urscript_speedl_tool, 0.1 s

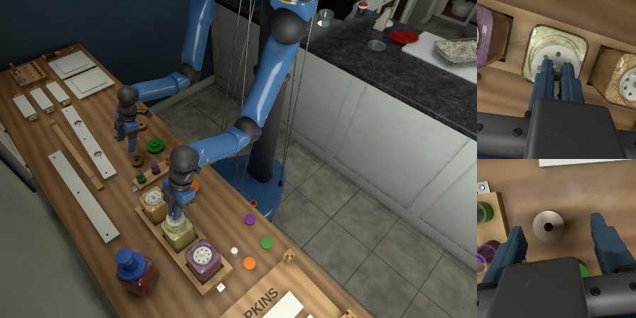R -456 933 817, -24 94 -24, -71 0 71, 74. L -191 847 449, -22 94 -26, -76 0 66, 11. Base. Camera 1913, 1 78 62, 100 -1 0

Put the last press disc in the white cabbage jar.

speedl(in_tool([-0.076, 0.260, 0.062, -0.09, 0.00, 0.29]), a=5) # right
rq_move(55) # right
speedl(in_tool([0.004, 0.002, 0.010, 0.00, 0.00, 0.00]), a=5) # left
rq_move(234) # left
set_base([0.000, 0.000, 0.00])
